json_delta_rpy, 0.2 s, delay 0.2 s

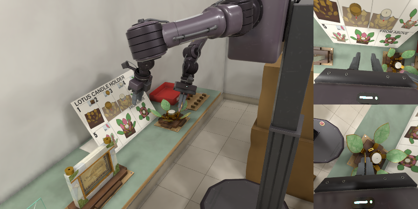R 384 30 93, 6 47 -88, 77 55 34, 2. L 480 259 222, 35 -1 -94, 0 -100 0, 30. Base. Camera -143 982 713, 51 -71 -48, -84 -54 -9

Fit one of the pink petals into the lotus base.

{"right": {"position": {"x": 1.2, "y": -0.1, "z": -0.4}, "grip": 0.00}}
